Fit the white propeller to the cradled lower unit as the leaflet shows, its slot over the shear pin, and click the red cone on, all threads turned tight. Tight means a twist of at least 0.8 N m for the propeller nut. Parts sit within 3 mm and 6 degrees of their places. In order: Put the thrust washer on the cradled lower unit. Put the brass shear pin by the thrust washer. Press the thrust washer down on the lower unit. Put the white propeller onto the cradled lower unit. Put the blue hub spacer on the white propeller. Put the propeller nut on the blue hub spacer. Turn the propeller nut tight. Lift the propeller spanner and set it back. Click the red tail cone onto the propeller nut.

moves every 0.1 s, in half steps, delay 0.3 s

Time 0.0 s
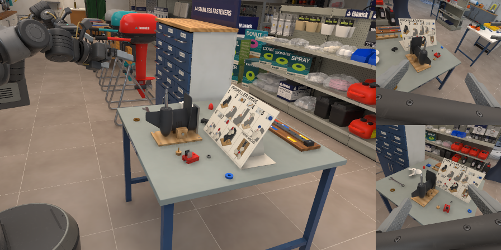C525 R447554489559532574580465451110e369546389 L380554601585536461460494409110e288549676

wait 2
R503502504500500502500
R508506509503500506500
R515512516506500509500e531510502
R518518523508500511500e544518506
R524524530509498515500e557522510
R527530538510498519500e566518514
R531534547510500523500e579522520
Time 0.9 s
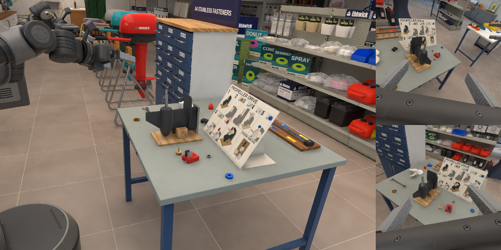C525 R449556491558533574581470450110e372546389 L380554601585536461460494409110e288549676

R531540557511500524500e586522527
R531546568511498526500e592524534
R529552578509498529500e599526543
R526558589506498531500e610524559
R520562598504498532500e612520569
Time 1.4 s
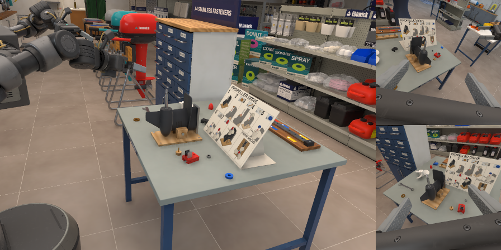C525 R457565504550536578586492449110e393553395 L380554601585536461460494409110e288549676

R515566605500498533500
R506570611498498531500
R497574616494498532500
R489574618491498528500e598508612 Le498500500
R481574617486498525500e592498623
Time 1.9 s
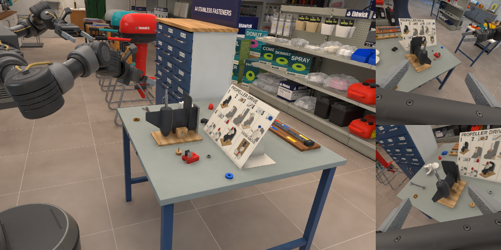C525 R461579525539545580586514451110e415557408 L380554601585536461460494409110e288549676

R473572617484498521500e581492632
R464574614483498517500e574492637
R461570607482498511500e560492637
R459566597479500508500e546484640
R459562589478500504500e534480638
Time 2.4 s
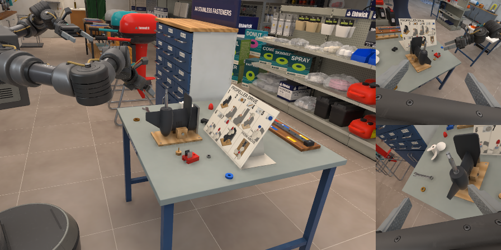C525 R456599557524562575582528450110e442558443 L380554601585536461460494409110e288549676

R458556583480500502500e523476636
R459550575481500497500e514478632
R461544566482502493500e505480625
R464542557484502491500e496478621
R469536550486500490500e489480608
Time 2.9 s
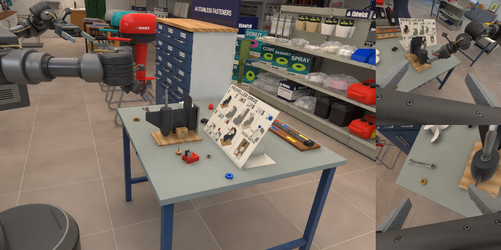C525 R446614579522574563581522446110e450554477 L381554601585536461460494409110e288549676

R472528546488500488500e485480594
R477522539490500488500e483482582
R479518532492500489500e481484575
R484512525494500489500e481482562
R488510521494500491500
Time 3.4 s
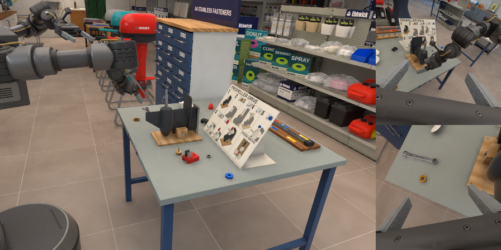C525 R439623592529579554582508443110e447549502 L380554601585536461460494409110e288549676

R491508516497500492500
R494504511
R497502505500500498500
hold
hold
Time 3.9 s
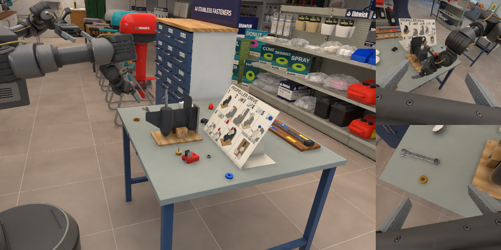C525 R436625597535579551582501443110e444547514 L380554601585536461460494409110e288549676

hold
R491496508
R479494518
R462490537500498500500
R453494555500498500460e468486567
R456508573500496500460e463500576
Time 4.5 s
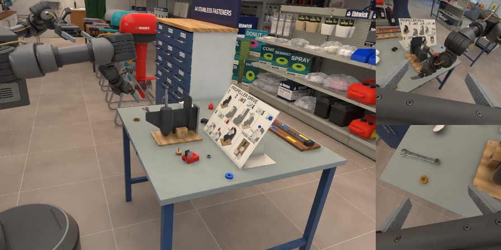C525 R434625598535579551582500443110e442547516 L381554601585536461460494409110e288549676

R470526583500494500460
R493548583498494500460
R512562577500494500465
R528574566500494500500
R537582556500494500500
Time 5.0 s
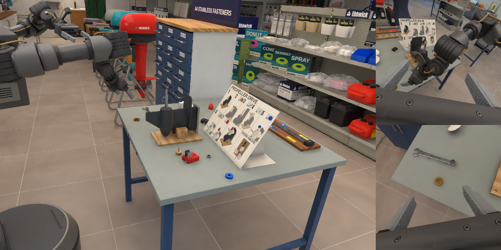C525 R426629616533579551584500446077e435549532 L380554601585536461460494409110e288549676

R539586548502494500500
R538588540502494498500
R532582529502494498500
R526572520
R516552511
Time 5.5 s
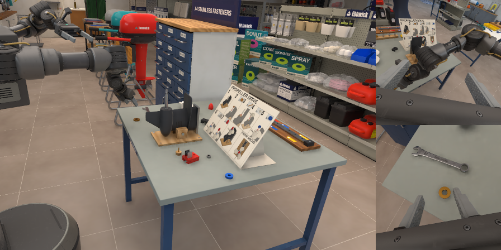C525 R434649630531579553587500450056e430565539 L380555601585536461460494409110e288549676

R509532504500498500500
hold
R502506498
R500502498
hold
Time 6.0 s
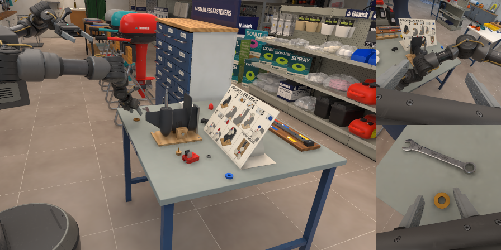C525 R437660633530579553588499452056e427574542 L380554601585536461460494409110e288549676

hold
R500506500
R500512498
R500524498
R502532498502500500500
R502534498
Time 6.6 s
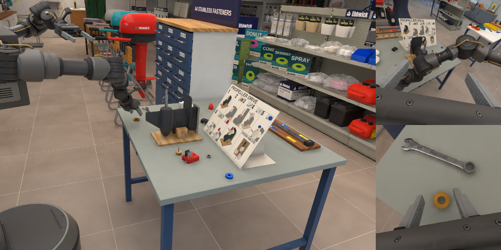C525 R437661632530579553588499452056e427575542 L380554601585536461460494409110e288549676

R502530498
R500520500
R500512500
R500506500
hold
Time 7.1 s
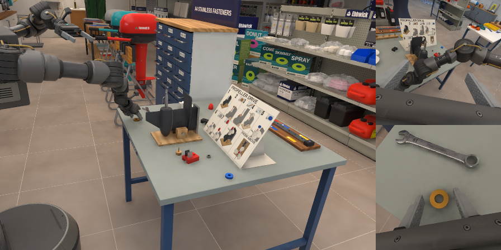C525 R438668632530579554588500452056e426580542 L380555601585536461460494409110e288549676

R500502500500500500460
R500502500500500500460
R500502500500500500460
R502502498500500500460
R504502497500500500464
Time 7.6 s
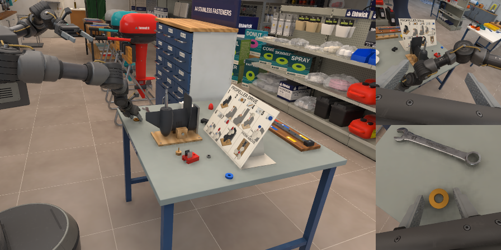C525 R438669632530579554588500452056e425581542 L380554601585536461460494409110e288549676

hold
hold
hold
R507490493
R514474485498502500500e516472489
R526446473500504500500e532452474
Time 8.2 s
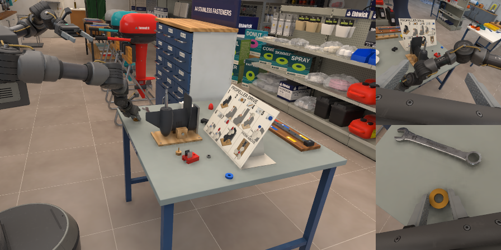C525 R437669632529579554588500453036e426581541 L380554601585536461460494409110e288549676

R534424461500506500500e540438464
R542410450500510500500e546430451
R545406445498510502500e540428450
R545404445498512500500
R545404445498512500500
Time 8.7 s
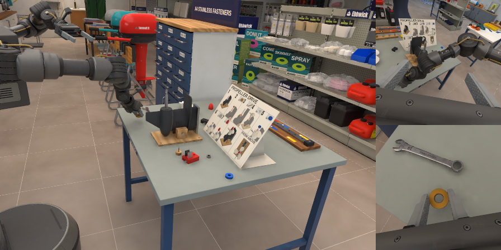C525 R444656625532579553586500449036e433570534 L380555601585536461460494409110e288549676

R542404443500512500500
R544404441500512500500
R544404439500512500500
R543404437500512500500
R541406437500514500500e510432441
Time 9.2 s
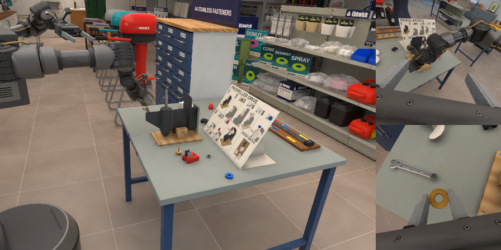C525 R455633611537579549580500441036e441553520 L380555601585536461460494409110e288549676

R541408434500514500500
R540412430500512500500
R541416425500512500500
R544426419500512500500
R546438416500512500500
